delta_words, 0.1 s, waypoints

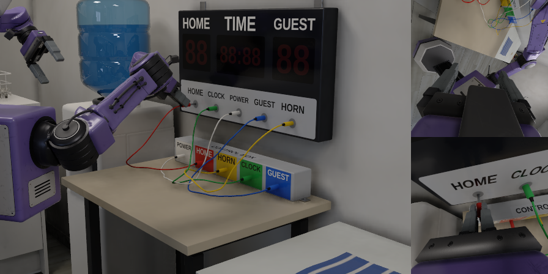R -76 283 1867, 61 64 47, 61 0 -79, 12. L -483 155 1715, 57 71 -40, 60 -70 -38, 94. Camera 1305, 0 21 98, 100 0 0

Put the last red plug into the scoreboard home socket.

R right 21 down 4 away 16 tipaway 0 close 12 L right 1 away 1 tipaway 0
